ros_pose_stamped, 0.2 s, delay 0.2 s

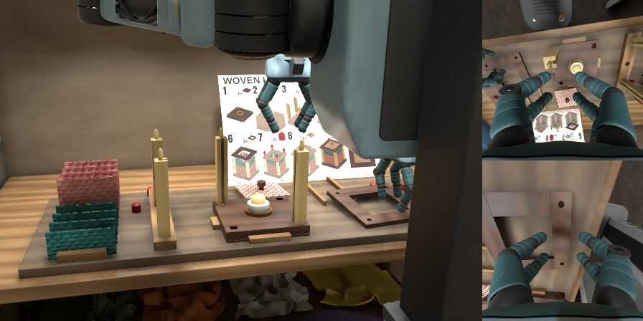R 350 -115 69, 2 0 -100, -98 -19 -2, 46, tips 19 -31 131, 19 31 131, -19 31 131, -19 -31 131. L 354 120 227, 0 0 -100, 7 100 0, 34, tips 18 25 131, 19 -25 131, -19 -25 131, -19 24 131. Base. Camera -502 333 414, 95 -14 -28, -15 -99 0
right_pose: {position: {x: 0.3497, y: -0.1146, z: 0.0687}, orientation: {x: -0.770, y: 0.638, z: -0.007, w: 0.009}}
right_gripper: {position: 0.0455}
right_thumb: {thumb_x: 0.0186, thumb_y: -0.0306, thumb_z: 0.1309}
right_index: {index_x: 0.0186, index_y: 0.0311, index_z: 0.1310}
right_middle: {middle_x: -0.0186, middle_y: 0.0311, middle_z: 0.1310}
right_ring: {ring_x: -0.0186, ring_y: -0.0311, ring_z: 0.1310}
left_pose: {position: {x: 0.3537, y: 0.1200, z: 0.2267}, orientation: {x: 0.035, y: 0.999, z: -0.001, w: 0.002}}
left_gripper: {position: 0.0336}
left_thumb: {thumb_x: 0.0185, thumb_y: 0.0252, thumb_z: 0.1309}
left_index: {index_x: 0.0186, index_y: -0.0246, index_z: 0.1306}
left_middle: {middle_x: -0.0186, middle_y: -0.0245, middle_z: 0.1309}
left_ring: {ring_x: -0.0186, ring_y: 0.0244, ring_z: 0.1310}
base: {forward: 0.0000, left: 0.0000, turn_left: 0.000}

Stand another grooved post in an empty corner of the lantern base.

right_pose: {position: {x: 0.3498, y: -0.1134, z: 0.0689}, orientation: {x: -0.770, y: 0.638, z: -0.008, w: 0.008}}
right_thumb: {thumb_x: 0.0186, thumb_y: -0.0312, thumb_z: 0.1309}
right_index: {index_x: 0.0186, index_y: 0.0314, index_z: 0.1311}
right_middle: {middle_x: -0.0186, middle_y: 0.0315, middle_z: 0.1311}
right_ring: {ring_x: -0.0186, ring_y: -0.0315, ring_z: 0.1311}
left_pose: {position: {x: 0.3968, y: 0.2117, z: 0.2344}, orientation: {x: 0.316, y: 0.949, z: 0.002, w: -0.001}}
left_gripper: {position: 0.0338}
left_thumb: {thumb_x: 0.0185, thumb_y: 0.0255, thumb_z: 0.1309}
left_index: {index_x: 0.0186, index_y: -0.0252, index_z: 0.1305}
left_middle: {middle_x: -0.0186, middle_y: -0.0246, middle_z: 0.1309}
left_ring: {ring_x: -0.0186, ring_y: 0.0243, ring_z: 0.1311}
